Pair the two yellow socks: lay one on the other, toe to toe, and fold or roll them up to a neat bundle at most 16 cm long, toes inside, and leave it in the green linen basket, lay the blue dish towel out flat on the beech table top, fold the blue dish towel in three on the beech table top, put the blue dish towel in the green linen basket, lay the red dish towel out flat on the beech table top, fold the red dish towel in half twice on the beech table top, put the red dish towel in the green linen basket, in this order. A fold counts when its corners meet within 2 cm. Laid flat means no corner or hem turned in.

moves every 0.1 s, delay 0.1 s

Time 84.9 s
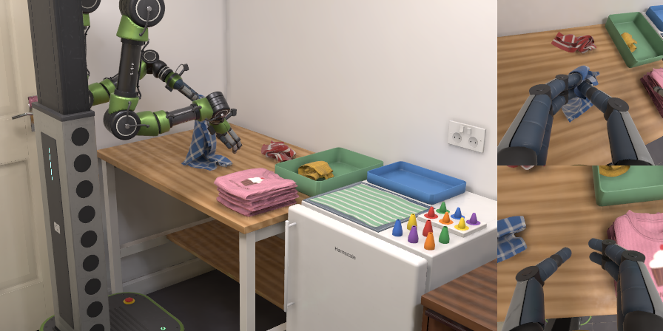C519 R480704881540586530561499421025t500478645i512521646m488521646e395659805 L442677945570569518529496404000t500505646i512492648m488493647e337661896

R477509539498499503500 L465548540495501511500
R483506529 L474534528496500508500
L485518515
R495500506500500501500 L493507505
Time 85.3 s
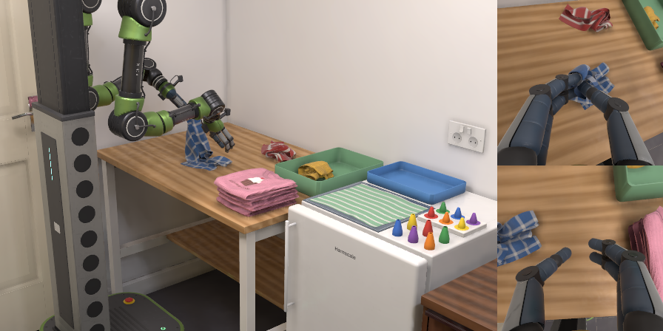C519 R474707891538588529562499421025t500478645i512521646m488521646e399660804 L434690956564576514529494404000t500505646i512492647m488493647e340662897

hold
hold
R500499499
hold
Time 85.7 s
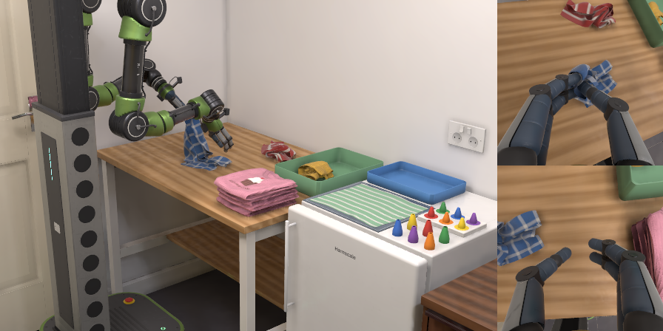C519 R474707891537588529561500421025t500478645i512521646m488521646e399660804 L433691956563576514529494404000t500505646i512492647m488493647e340662897

hold
L500499500
hold
L500499499
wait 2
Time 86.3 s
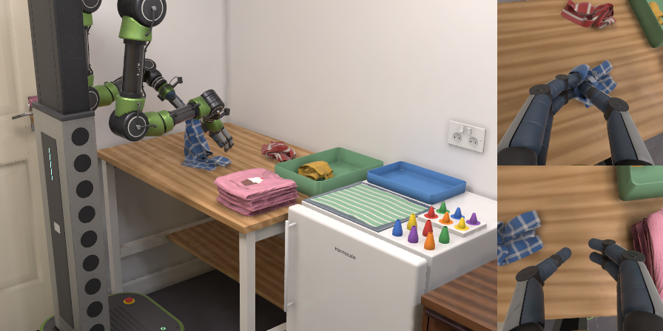C519 R474707891537588529562500421025t500478645i512521646m488521646e399660804 L433691956563576514529494404000t500504646i512492647m488493647e341662898

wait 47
R498501502500499500500t500498500i500502500m500501500
R492509515496495504500m500502500
R485519530491491508500
R479526542488488511500
R477529548486486512500
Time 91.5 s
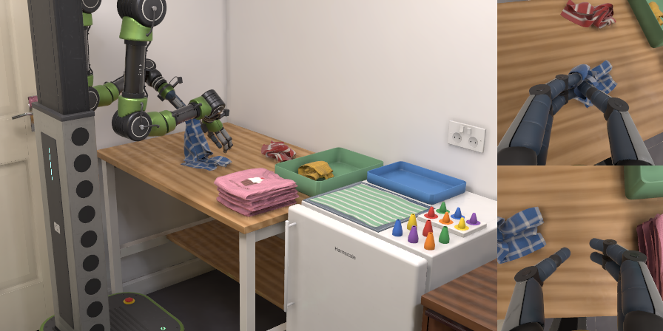C519 R471711897531591526566499425029t500476645i512522646m488523646e407661809 L433691956563576515529494404000t500504646i512492647m488493647e341662898

R476529549486486512500
R475529549486485513500
R474529549486485513500
R475529548486485513500
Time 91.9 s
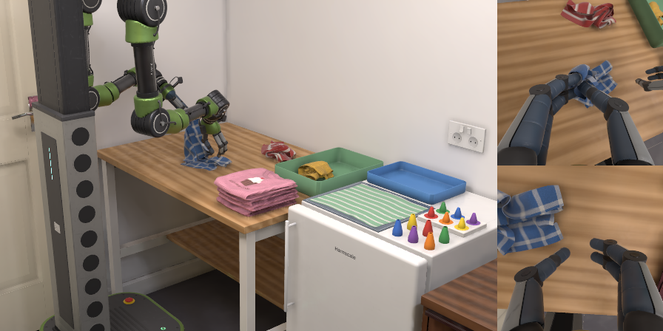C519 R464721913515598514577497437029t500476645i512523646m488523646e420661826 L433691956563576515529494404000t500504646i512492647m488493647e341662898

R478529542488487511500
R482528534490490509500
R488526522494493506500
R493523511
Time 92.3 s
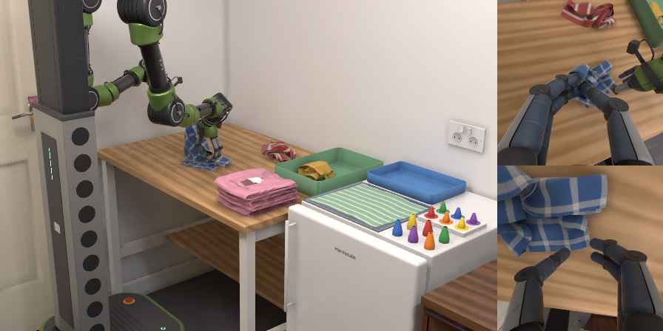C519 R457731926502600502586499448029t500476645i512523646m488523646e429657844 L433691956563576515529494404000t500504646i512492647m488493647e340662897

R497521504
R498519500500500501500
R499513499
hold
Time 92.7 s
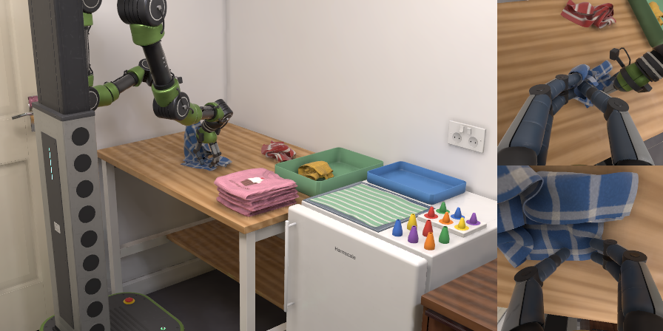C519 R455738928500600500587500450029t500476645i512523646m488523646e430655847 L433691956563576515529494404000t500504646i512492647m488493647e340662897

R500503499
hold
Ri500501501
hold
Rt500499501
hold
Ri500502501
Rm500501501
hold
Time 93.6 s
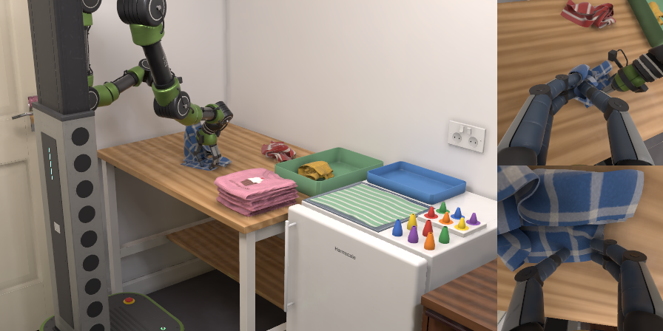C519 R455738928500600500587500450029t500477646i512522646m488523647e431655848 L433691956563576514529494404000t500504646i512492647m488493647e341662897

Rt500501500i500501501m500500501
R500503499t500505500i500496500m500495500
R500504499
Rt500505500i500495500m500495500
Rt500505500i500496500m500495500
Rt500505500i500496500m500495500
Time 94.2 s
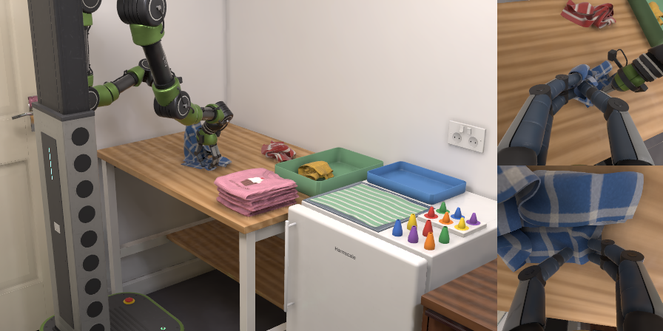C519 R455738928500600501587500450019t500482645i512518646m488518646e431655848 L433691956563576514529494404000t500504646i512492647m488493647e341662898

Rt500505500i500496500
R499504497t500505500i500496500m500496500
Rt500504500m500496500
Rt500504500i500497500m500496500
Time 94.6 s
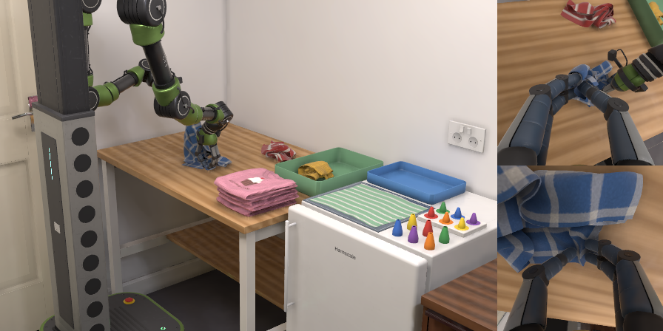C519 R455738928500600501587500450009t500488645i512514646m488513646e431655848 L433691956563576514529494404000t500504646i512492647m488493647e341662898

Rt500504501i500497501m500496501
Rt500504501i500497501m500496501
Rt500504501i500497501m500496501
Rt500505500i500496500m500495500
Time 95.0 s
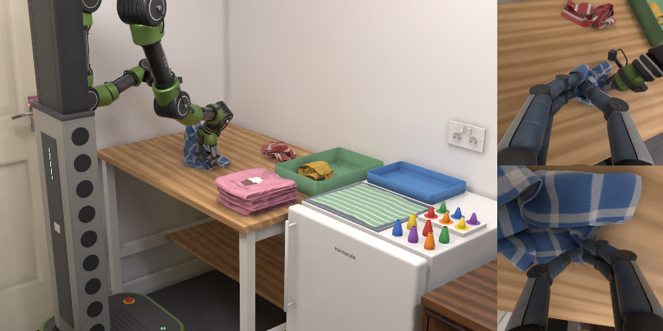C519 R455738928500600501587500450001t500492646i512511647m488509647e431655848 L433691956563576514529494404000t500504646i512492647m488493647e341662898

Rt500505500i500495500m500495500
Rt500501500i500495500m500494500
Ri500495500m500499499
Rt500500499i500494500
Ri500494499
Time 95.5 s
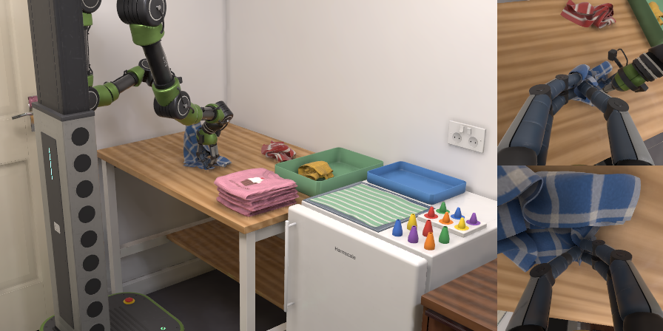C519 R456738928500600501587500450000t500493646i512507647m488507647e431655848 L433691956563576514529494404000t500504646i512492647m488493647e341662898

Rt500502499i500498499m500498499
Rt500515493i500490495m500488495
Rt500526485i500481490m500480490
Rt500532478i500475485m500474485
Rm500475486
Rt500530479
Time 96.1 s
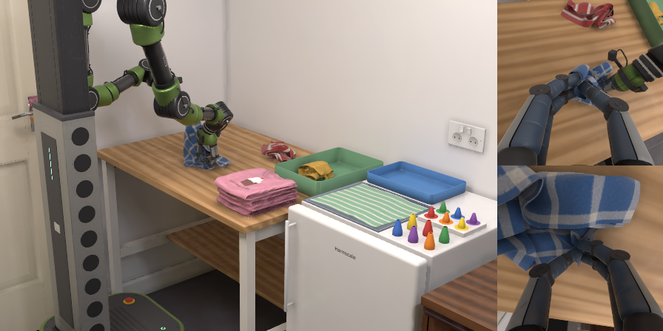C519 R456738928500600501587500450000t500495644i512505646m488506646e431655848 L433691956563576514529494404000t500504646i512492647m488493647e341662898

Ri500476487
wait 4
R512482492504503495500 L507495503500497505500
R526461486509506490500 L514489507501494510500
R537441482513508486500 L519484510501491513500
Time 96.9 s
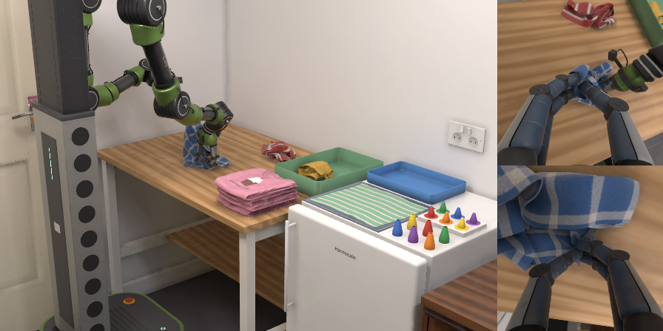C519 R457736927502600502586499449000t500495644i512504646m488506646e429657843 L434690957561578515531495405000t500504646i512492647m488493647e342662900

R540433480515509484500 L521481510502490515500
R542431479515510483500 L521480511501490515500
R542430479515510483500 L521479512501490514500
R543431479514510484500 L521478512502490510500
